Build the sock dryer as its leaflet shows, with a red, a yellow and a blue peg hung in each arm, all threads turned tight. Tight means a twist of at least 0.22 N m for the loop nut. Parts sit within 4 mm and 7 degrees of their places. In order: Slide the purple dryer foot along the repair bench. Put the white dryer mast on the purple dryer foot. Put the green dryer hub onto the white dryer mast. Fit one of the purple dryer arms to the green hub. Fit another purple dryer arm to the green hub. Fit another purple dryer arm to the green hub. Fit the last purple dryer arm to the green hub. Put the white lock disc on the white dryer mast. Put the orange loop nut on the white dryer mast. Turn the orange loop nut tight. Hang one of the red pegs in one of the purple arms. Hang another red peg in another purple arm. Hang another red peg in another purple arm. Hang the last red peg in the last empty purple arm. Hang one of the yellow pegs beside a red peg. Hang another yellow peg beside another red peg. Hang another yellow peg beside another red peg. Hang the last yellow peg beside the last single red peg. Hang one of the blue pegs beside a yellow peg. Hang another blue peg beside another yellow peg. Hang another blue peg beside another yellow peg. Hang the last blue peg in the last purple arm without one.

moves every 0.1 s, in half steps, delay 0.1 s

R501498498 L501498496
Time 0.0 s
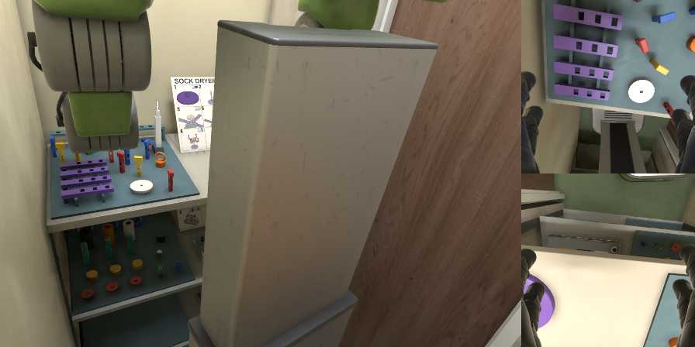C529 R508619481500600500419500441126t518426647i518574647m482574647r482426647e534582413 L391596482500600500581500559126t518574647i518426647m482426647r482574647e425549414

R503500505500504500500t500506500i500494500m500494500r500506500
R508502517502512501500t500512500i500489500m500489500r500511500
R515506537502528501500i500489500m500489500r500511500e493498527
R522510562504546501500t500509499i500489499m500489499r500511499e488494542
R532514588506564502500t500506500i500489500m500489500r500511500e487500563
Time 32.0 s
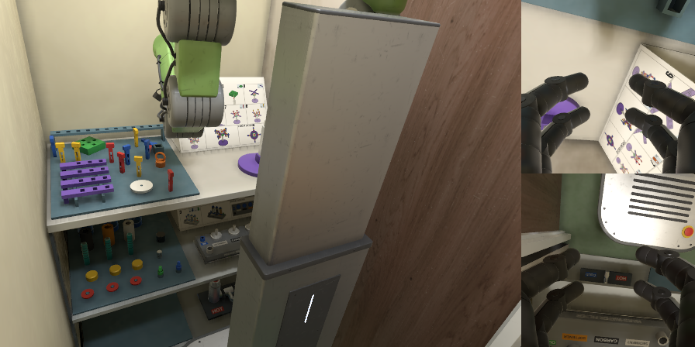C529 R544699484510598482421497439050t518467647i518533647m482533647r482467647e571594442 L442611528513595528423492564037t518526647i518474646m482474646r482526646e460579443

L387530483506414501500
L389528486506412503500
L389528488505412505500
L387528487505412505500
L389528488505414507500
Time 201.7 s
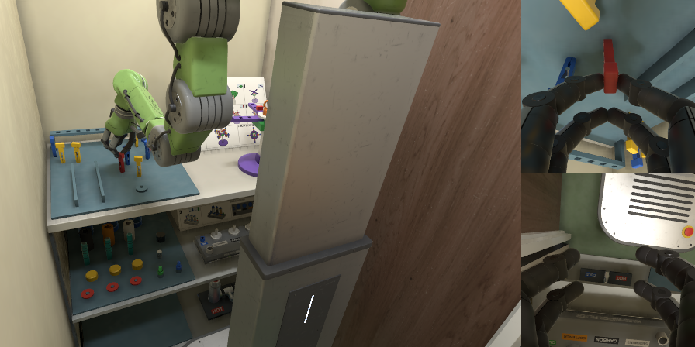C529 R544699484510598482421497439050t518467647i518533647m482533647r482467647e571594441 L397632499470594516453500412006t519512646i518490646m482495645r482505645e461586428

L502486498t500474485r500466476
L502470498
L500450498
L506432501500502500500
L516422502500508500500
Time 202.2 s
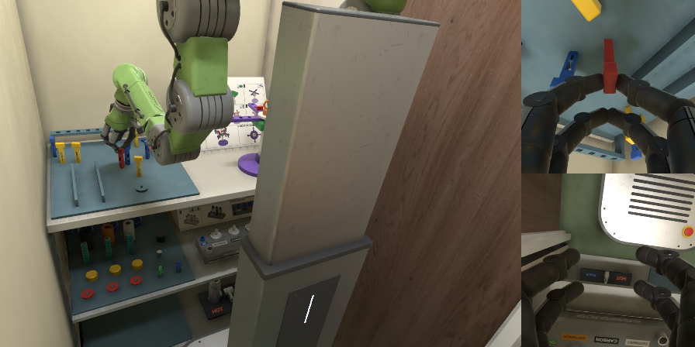C529 R544699484510598482421497439050t518467647i518533647m482533647r482467647e571594441 L397625499470594517453500412006t519512646i518490646m482495645r482505645e460584429

L535424507500516500500
L557432511500528500500
L585444515498540500500
L606454520498550500500
L620462524500558500500
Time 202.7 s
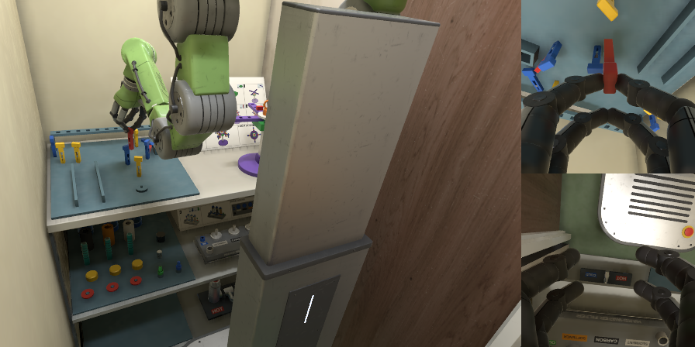C529 R544699484510598482421497439050t518467647i518533647m482533647r482467647e571594441 L408609501473594522437500423006t519512646i518490646m482495645r482505645e463581428

L626464526500562498500
L628466527500562498500
L628466527500562498500
L628466527500564498500
L626466526498564498500
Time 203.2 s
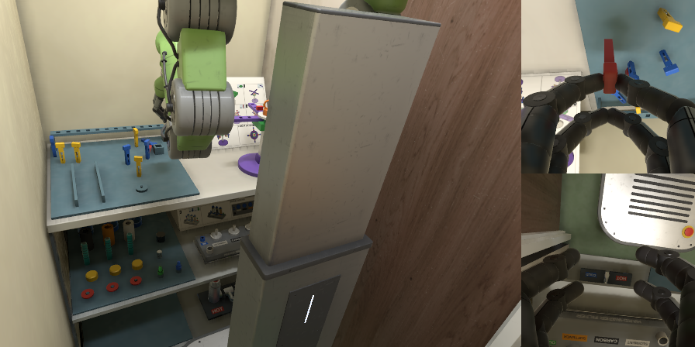C529 R544699484510598482421497439050t518467647i518533647m482533647r482467647e571594441 L444598509489594533404500471006t519512646i518490646m482495645r482505645e470578425

L626466524498562498500
L628464525500562498500e513474522
Re498494504 L628464527500562498500e517470528
L628464527500564498500e517470539
Re500500500 L628466527500564498500e520470545
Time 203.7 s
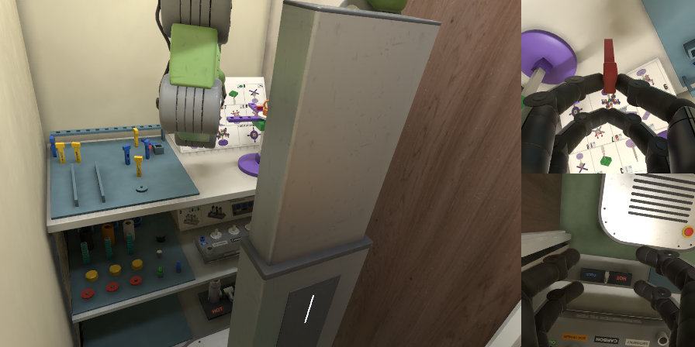C529 R544699484510598482421497439050t518467647i518533647m482533647r482467647e570593442 L477589516508594533403499526006t519512646i518490646m482495645r482505645e474571432

L627464529501562496500
L627464529500562498500
L628464527500564498500
L624466526502560498500
L614468523502556496500
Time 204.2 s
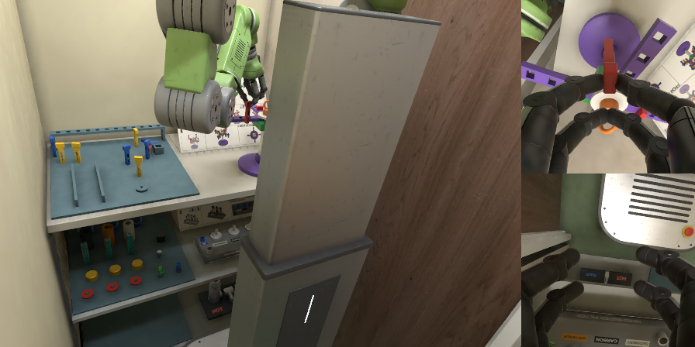C529 R544699484510598482421497439050t518467647i518533647m482533647r482467647e570594442 L510581523525594522432500573005t519512646i518490646m482495645r482505645e483561447

L594474518500546498500
L571488513500534498500
L546500506502522498500
L522512501502512498500
L506512497
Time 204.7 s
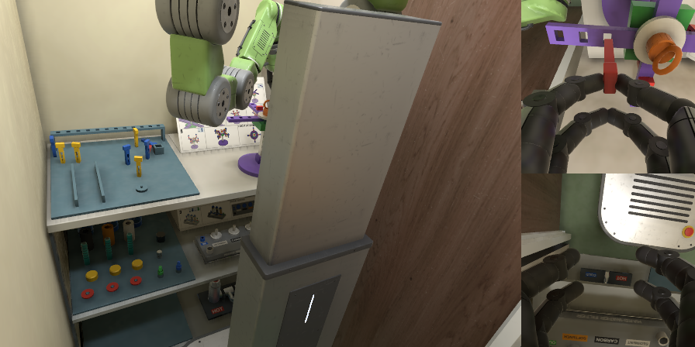C529 R544699484510598482421497439050t518467647i518533647m482533647r482467647e570594442 L530578528531594514458500591005t519512646i518490646m482495645r482505645e489556455

hold
L498500498
hold
hold
L503508494502500502500
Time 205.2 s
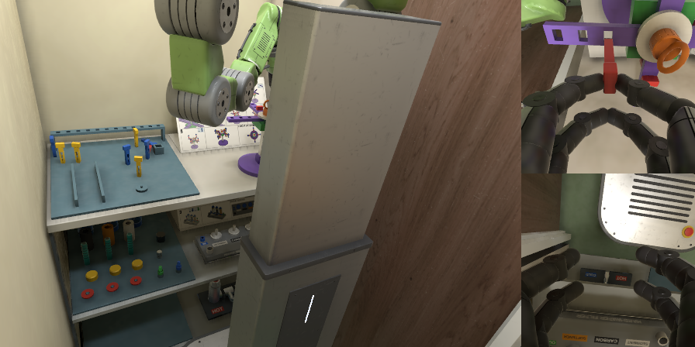C529 R544699484510598482421497439050t518467647i518533647m482533647r482467647e570594442 L530579528531594514459500591005t519512646i518490646m482495645r482505645e489557454

L503518492505500507500
L503522492
L501520494
L501516496
L498516498
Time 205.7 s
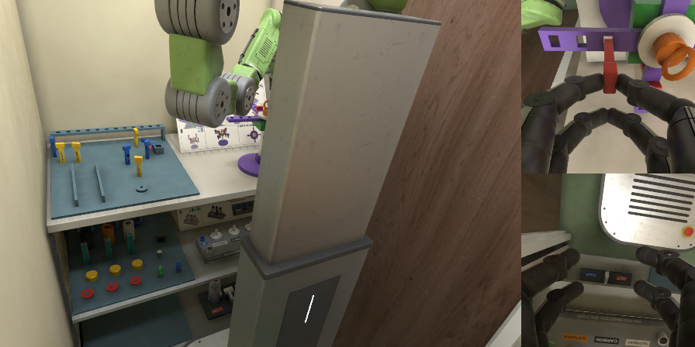C529 R544699484510598482421497439050t518467647i518533647m482533647r482467647e570594442 L531584527529595516459497591005t519512646i518490646m482495645r482505645e490560452

L498510498
hold
hold
hold
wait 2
L499498496
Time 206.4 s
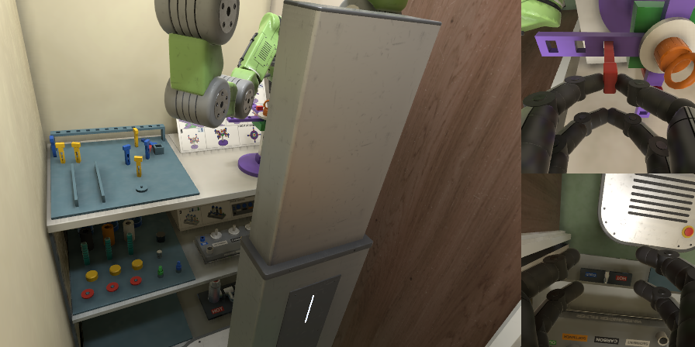C529 R544699484510598482421497439050t518467647i518533647m482533647r482467647e570594442 L531586527529594516459497591005t519512646i518490646m482495645r482505645e490561452

hold
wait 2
L499516496
L498534498
L498548498
L500548498
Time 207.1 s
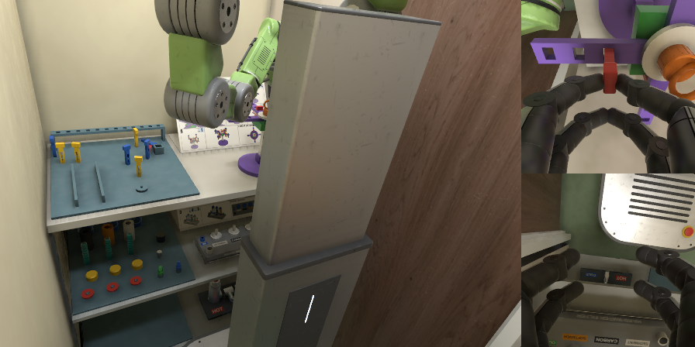C529 R544699484510598482421497439050t518467647i518533647m482533647r482467647e570594442 L530592527529595516459497591005t519512646i518490646m482495645r482505645e489564451

L501538496
L499524496
L499512496
hold
Lt500475486i500538474
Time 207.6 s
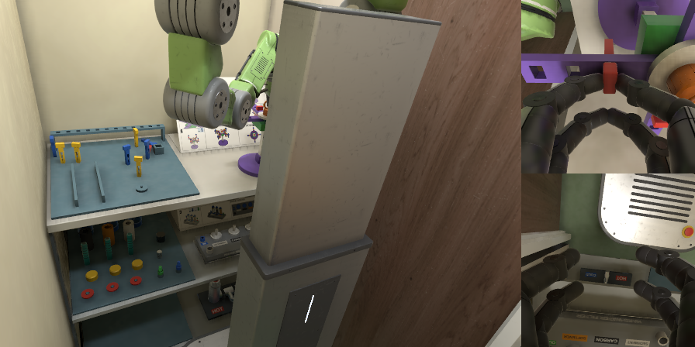C529 R544699484510598482421497439050t518467647i518533647m482533647r482467647e570593442 L531598527529594516459497591005t519512646i518490646m482495645r482505645e489567449

hold
Lt500481490i500530482m500526483r500473483
Lt500493498i500511496m500510496r500490496
Lt500501500i500499500m500499500r500501500
Lt500501500i500499500m500499500r500501500
Lt500502499i500499499m500499499r500501499
Lt500502500i500499500m500498500r500502500
Lt500503500i500497500m500498500r500502500
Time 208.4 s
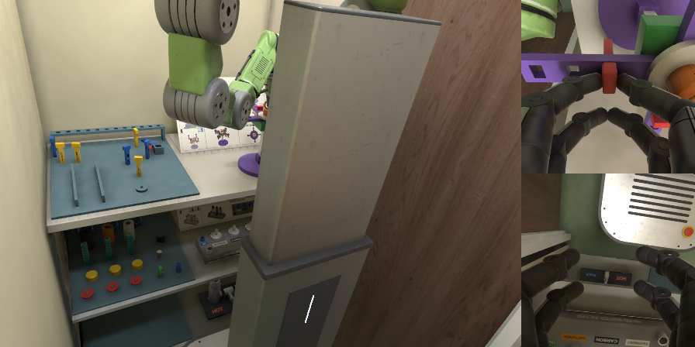C529 R544699484510598482421497439050t518467647i518533647m482533647r482467647e570594442 L531598527529595516459497591010t519514646i518488646m482493645r482507645e489567449

Lm500498500r500502500
Lt500501500i500497501
Lt500499500i500497501
L500496498t500498500
L500482498
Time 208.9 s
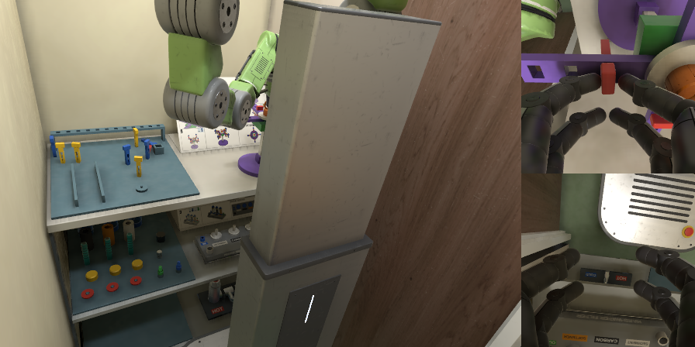C529 R544699484510598482421497439050t518467647i518533647m482533647r482467647e570594442 L530598527529595516459497591014t519516646i518486646m482491645r482509645e489567449

L500466498
L498464498m500495500r500505500
L499476496t500501501m500494501r500506501
L499488496500500502500m500494501r500506501
Lt500502500
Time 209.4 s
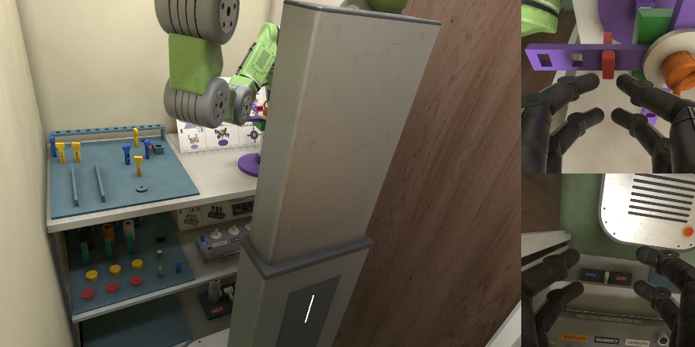C529 R544699484510598482421497439050t518467647i518533647m482533647r482467647e570594442 L530592527529595516459497591015t519515646i518484647m482487646r482513646e489564451

Lt500501500m500498501
L500498498
L500496498t500503500i500497500m500496500r500504500
L499490496t500508500i500491500m500491500r500509500
L497482496500498500500t500512500i500487500m500488500r500513500
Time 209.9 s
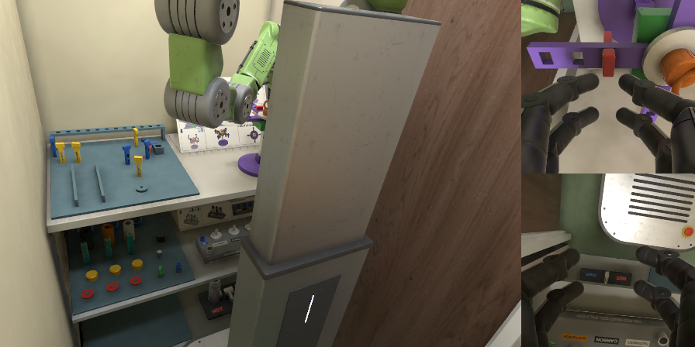C529 R544699484510598482421497439050t518467647i518533647m482533647r482467647e570594442 L530591527528595516459497591022t519519647i518482647m482481646r482518646e489564451

L486472496500492500500m500490500
L470468496500482500500
L444478495500466500500
L420492496498452500500
L398504495498438500500
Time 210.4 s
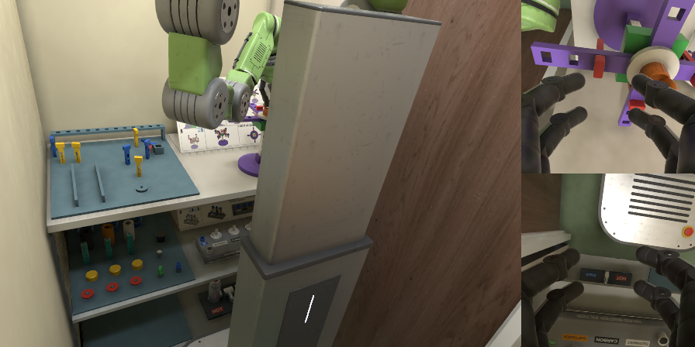C529 R544699484510598482421496439050t518467647i518533647m482533647r482467647e570594442 L520586527524595521439497579042t519529647i518471647m482471646r482529646e486564449

L382510495498426500500
L372512495498420502500
L372512495498420502500
L372512496498420502500e472510484
L371514497498420502500e473506490
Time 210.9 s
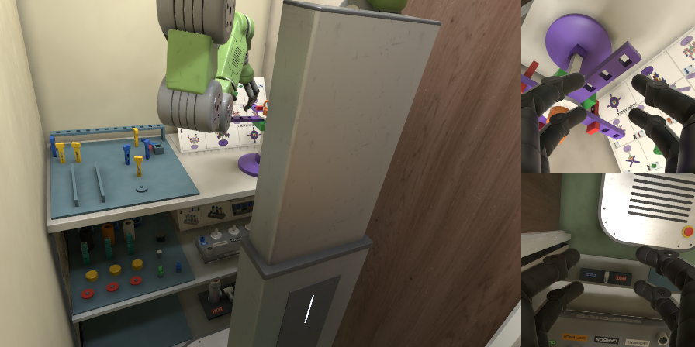C529 R544699484510598482421497439050t518467647i518533647m482533647r482467647e570593442 L487589527506595530402499522042t519529647i518471647m482471646r482529646e477569442

L371514497498418500500e474506501
L371514497498418500500e475504507
L371516499498420500500
L371524499498420502500
L369540499498420502500
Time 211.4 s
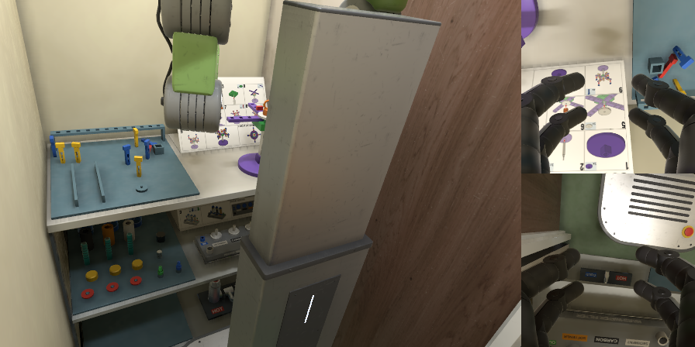C529 R544699484510598482421497439050t518467647i518533647m482533647r482467647e571594442 L452593527486596525413500451042t519529647i518471647m482471646r482529646e470570444

L369556499500420500500
L371572499500420500500
L375586498500420500500
L387592498500430500500
L405590498502442502500
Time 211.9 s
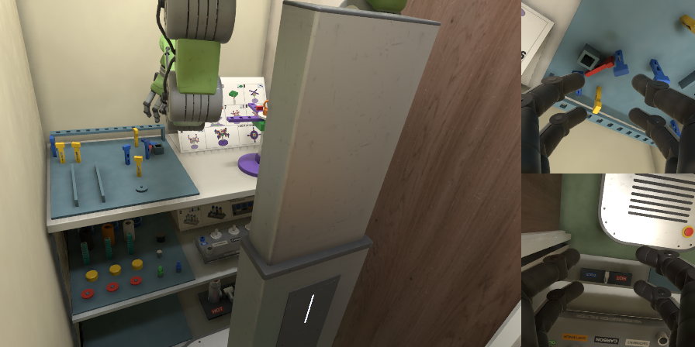C529 R544699484510598482421497439050t518467647i518533647m482533647r482467647e571594442 L419613527475596509465499406042t519529647i518471647m482471646r482529646e460574451

L434576499502458502500
L458560499502474500500
L480540497502488500500
L496524498
L502510498502500502500
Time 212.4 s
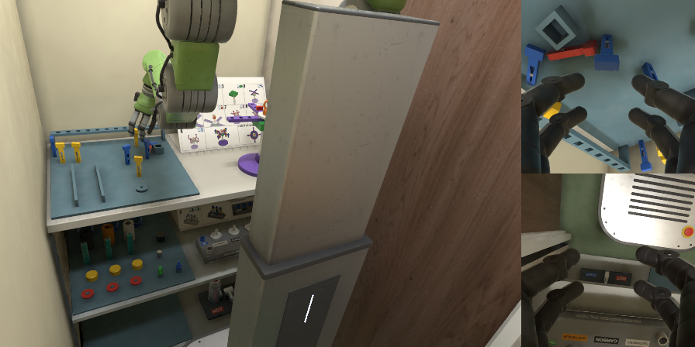C529 R544699484510598482421497439050t518467647i518533647m482533647r482467647e571594442 L409627527473596503486500401042t519529647i518471647m482471646r482529646e456575454

hold
hold
hold
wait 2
L502500500
hold
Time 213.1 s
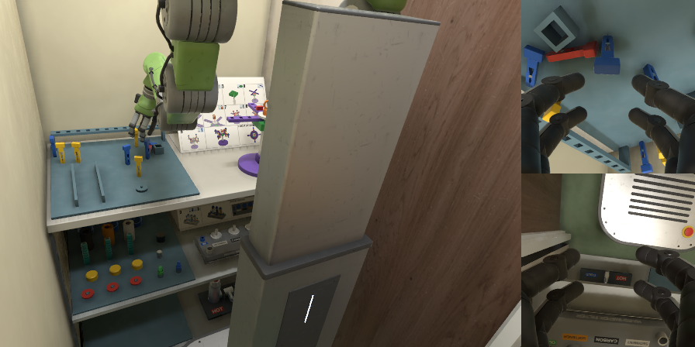C529 R544699484510598482421497439050t518467647i518533647m482533647r482467647e571594442 L409628527473596504486500401042t519529647i518471647m482471646r482529646e456576454

hold
hold
L502514498500502500500
L502528498500504500500
L502528498
L500518498
